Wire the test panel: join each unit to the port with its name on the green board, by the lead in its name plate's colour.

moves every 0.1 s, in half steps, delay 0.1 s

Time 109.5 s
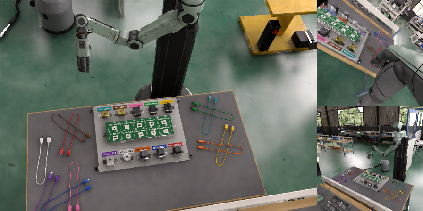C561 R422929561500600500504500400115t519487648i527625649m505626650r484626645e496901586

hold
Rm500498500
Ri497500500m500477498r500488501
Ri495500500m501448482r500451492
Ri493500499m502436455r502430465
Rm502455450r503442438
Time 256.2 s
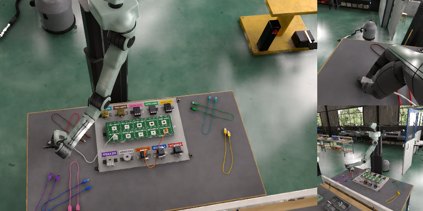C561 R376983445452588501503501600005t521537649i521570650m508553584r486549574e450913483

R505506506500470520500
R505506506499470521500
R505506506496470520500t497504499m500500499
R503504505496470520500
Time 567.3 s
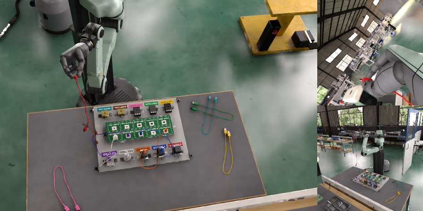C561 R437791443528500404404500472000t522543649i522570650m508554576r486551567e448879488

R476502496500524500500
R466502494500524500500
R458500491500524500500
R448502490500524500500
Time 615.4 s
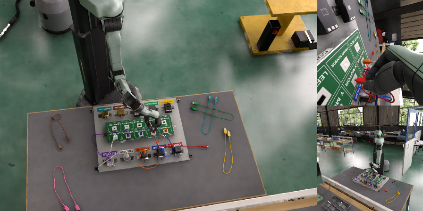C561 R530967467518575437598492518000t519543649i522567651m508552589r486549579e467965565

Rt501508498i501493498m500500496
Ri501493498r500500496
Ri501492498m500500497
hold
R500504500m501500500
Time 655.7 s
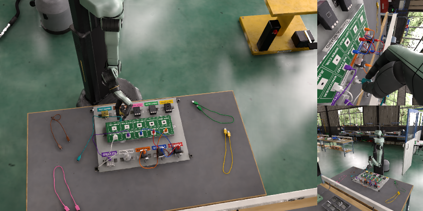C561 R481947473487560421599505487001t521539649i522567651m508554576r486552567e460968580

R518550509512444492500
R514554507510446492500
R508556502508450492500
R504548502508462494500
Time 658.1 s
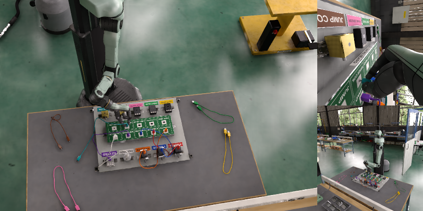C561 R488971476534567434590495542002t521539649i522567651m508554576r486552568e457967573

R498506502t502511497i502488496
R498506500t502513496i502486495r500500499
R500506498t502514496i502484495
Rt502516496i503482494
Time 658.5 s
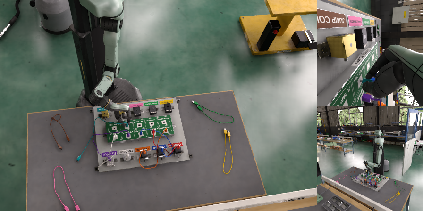C561 R487971476534567434590495542001t520540649i522567651m508554576r486552567e457967574

Rt503517495i504481493
Rt503518494i503480492
Ri503480492
R498506498
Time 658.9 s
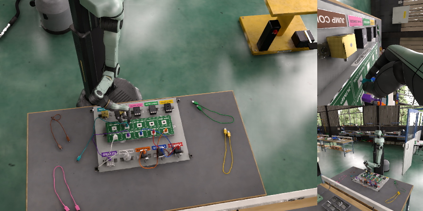C561 R488971476534567434590495542001t520540649i522567651m508554576r486552567e457967574

R498508498
R498510498
R500510498
hold
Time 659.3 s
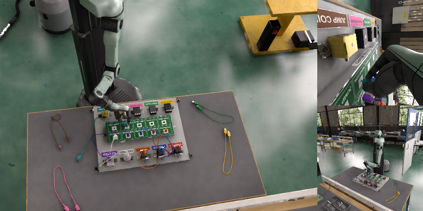C561 R487972476535567434590495543001t520540648i522567651m508554576r486552567e457967574

hold
R498504502
R498500504
R496500504
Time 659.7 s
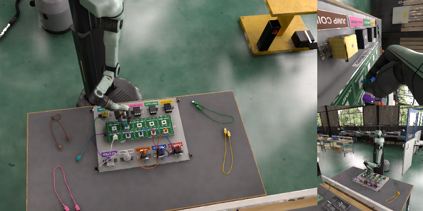C561 R487972477534567434590495542001t520540649i522567651m508554576r486552567e457967575

R496500504
R500500502
R504500498
R504500494
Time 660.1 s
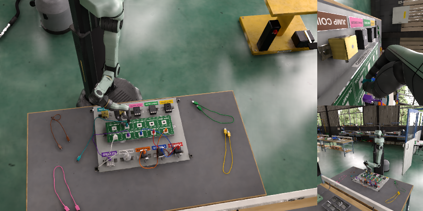C561 R487972477534567434590495542001t520540649i522567651m508554576r486552567e457967575

R506502494
hold
R502504500t504518494
R498506502
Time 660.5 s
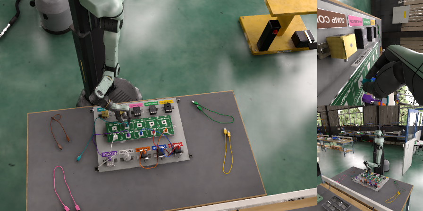C561 R488972476534567434590495542001t520540649i522567651m508554576r486552567e457967574

R496506502
R498506498
R502506494
hold
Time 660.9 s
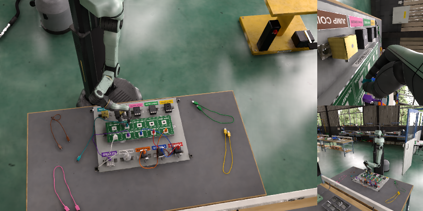C561 R488972477534567434590495543001t520540648i522567651m508554576r486552567e457967575

hold
hold
R500508496
R500508494
R498510494
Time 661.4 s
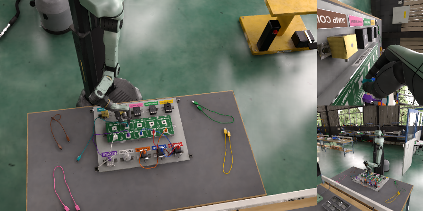C561 R488972477534567434590495543001t520540648i522567651m508554576r486552567e457967574

R498510496
R498510500t505518495
R500512500
R502510498
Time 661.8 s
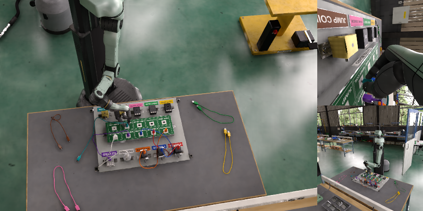C561 R487972477535567434590495543001t520540648i522567651m508554576r486552567e457967574

R504510496
R502510494
hold
R500510496
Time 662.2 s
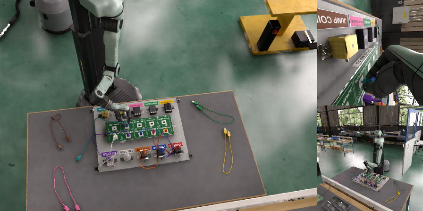C561 R488972477534567434590495543001t520540648i522567651m508554576r486552567e457967575

hold
hold
R500506496t503509498i501490497
R500502496t500499500i500499500
R500492492508500500500i500501500
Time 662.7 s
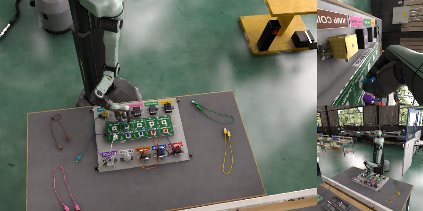C561 R488972477534567434590495543001t520540649i522567651m508554576r486552567e457967575

R500482492514498501500
R498474492516498501500t500500499i500501500
R498474494516498503500t500499500
R500484498t500495500i499505499m500500501r500500501
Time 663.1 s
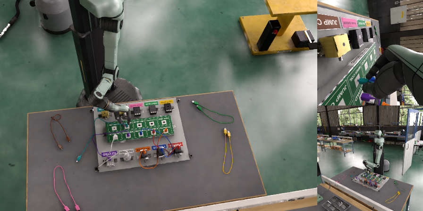C561 R487968475535573442590492543004t520538648i521570651m508554576r486552567e456966568

R500496500504500500500i499508499m500501504r500498506
Rt500498500i499506499m500500506r501497508
Rt500501500m500499509r501497508
Rt500503500i500498500m500498510r500499507
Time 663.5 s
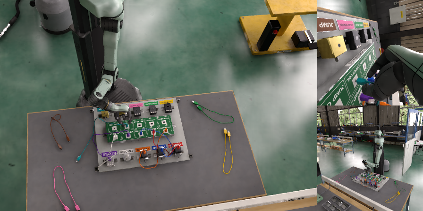C561 R487967475534575444590491543012t520534649i521576650m508554581r487549574e455965564

R498498500t500506500i501496500
R498496500i501495500
Rt500505500i501495500
Rt500504500i500495500
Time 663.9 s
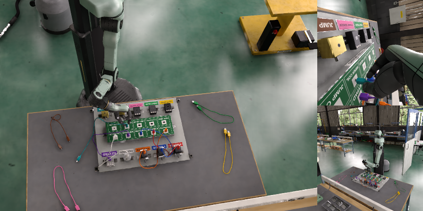C561 R487967475534575444590491543003t520540649i522572650m508552590r486548579e455965564

Rt500504500i500495500
Rt499504500i500495500
Rt500504500i501495500
Rt500502499i500498499
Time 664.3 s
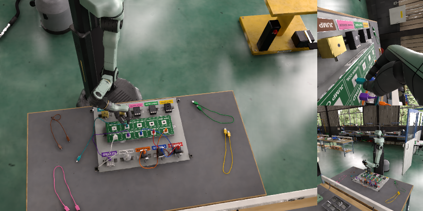C561 R487967475534575444590491543000t519544649i522567651m508552590r486548579e455965564

Rt501505498i501494498m500500498r500500499
Rt501506498m500499496r500500496
Ri501494498
Rm500500496r500500497
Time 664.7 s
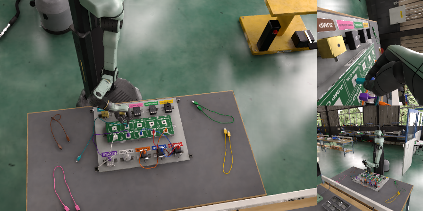C561 R487966475534575444590491543000t520545648i522565650m508552587r486548577e455965564

R502504500t500505499r500501498
R502506500r500501499
R500510500
R498512498m500500501r500500501
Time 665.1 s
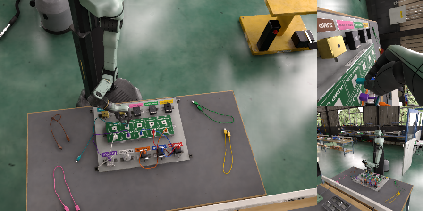C561 R487967476535575444590491543000t519546648i522565650m508552584r486549574e455965564

R498514498i501494498
R498518496
R498520496
R498522496t502504499m500500501r500500501
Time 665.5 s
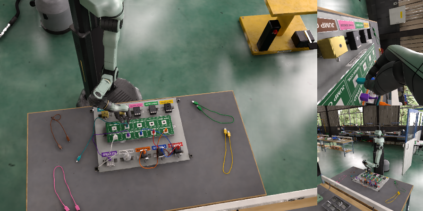C561 R487968476535575444590491543000t518547648i522565650m508552585r486549575e455965565

R498518494
R498520494
hold
hold
R500510494i501493498
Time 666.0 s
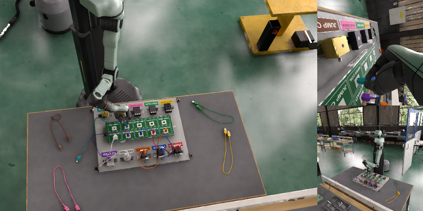C561 R487968476535575443590490543000t518548648i522566650m508552586r486549576e455965565

R500502494t501498500i500499499m500500501r500499501
R500502492t501489501i499508500m500500503r500499503
Rt501485501i499514500m500501504r500499503
R500502496t500487501i498514500m500500503
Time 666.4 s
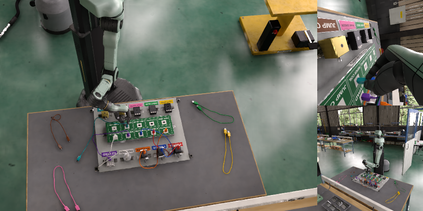C561 R487968475535575444590490543000t519545648i522568650m508552587r486548577e455965565

Rt500493500i499509500r500500501
Ri499503500
hold
R500500502i500499500
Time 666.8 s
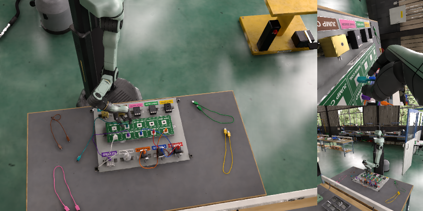C561 R487968475534575444590491543016t519532649i520581650m508552590r486548580e455965565

R496494508
R491486516
R483476521
R473468521500502502500
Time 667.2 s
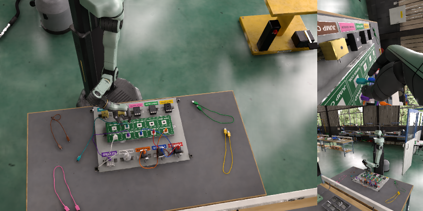C561 R485966477534575444590491543015t519532649i520581650m508552590r486548580e455965565

R456460498500508502500
R443456470498514502500
R430454443500522504500
R421452427500526506500
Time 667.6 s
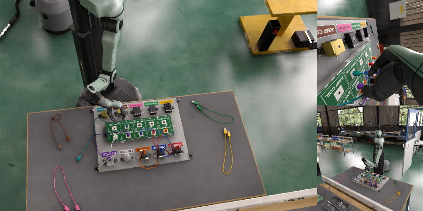C561 R474957475528575441593493535015t519532649i520581650m508552590r486548580e451964562

R419452421498528506500
R419458419498530508500
R419464421498530508500
R425472425498528506500
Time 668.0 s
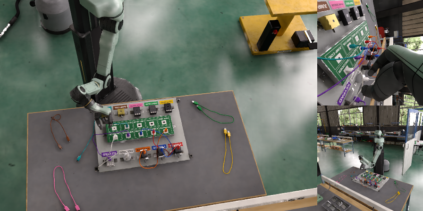C561 R455947457512576436599497515015t519532649i520581650m508552590r486548580e443958547

R442482444498520504500
R463490463498514504500
R483496483
R496500496
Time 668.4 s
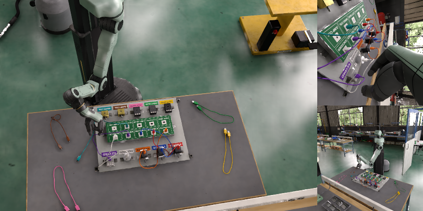C561 R443944445501576435600500501015t519532649i520581650m508552590r486548580e438953539

hold
hold
B499500500
B492500500
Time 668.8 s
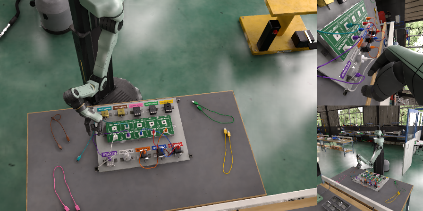C561 R443944445500576434600500501015t519532649i520581650m508552590r486548580e438952539

B479500500
B466500499
B457500498
B454500498
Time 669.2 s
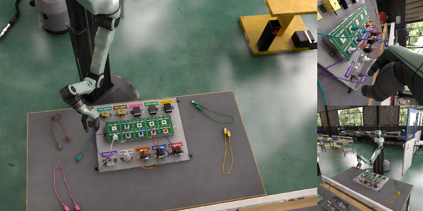C561 R436944452501576435600500501015t519532649i520581650m508552590r486548580e432953544

B459500498
B468500498
B482500499
hold
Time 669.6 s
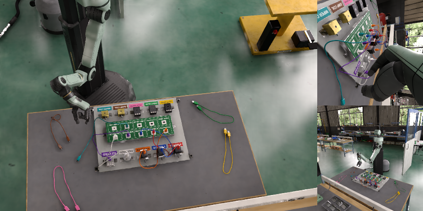C561 R423943464501575434600500501015t519532649i520581650m508552590r486548580e418953557

hold
hold
hold
hold
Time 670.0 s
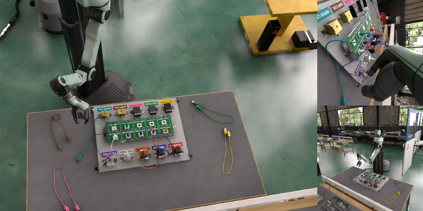C561 R423944464500576434600500501015t519532649i520581650m508552590r486548580e417953557

hold
hold
hold
hold
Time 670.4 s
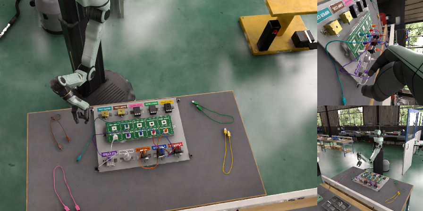C561 R423944464501575434600500501015t519532649i520581650m508552590r486548580e417953557

hold
R500490496504504498500t500502500i500498500
R502482490510510496500t501508498i501493498m500500499r500500499
R503476484518520493500t500501500i500499500m500501500r500501500
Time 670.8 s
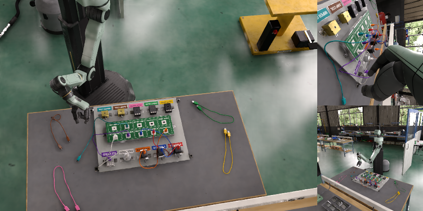C561 R423942463500577436600499499014t519533649i520580650m508552590r486548580e417952557

R501474478526530489500t500505499i500495499m500501499
R501476474533536487500t501514496i502487496m500500497r500500497
R501482470537542487500t500499500i500501500m499500500r500499500
R501488468535544487500t499494502i499506502
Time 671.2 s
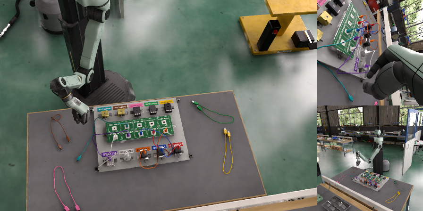C561 R423938459494589455596494474000t520544646i522569647m508552587r486549578e417946548

R501492468533544487500r500500502
R501496468530546489500t500496501m500500501
R499498468530548489500
R499502468528548489500
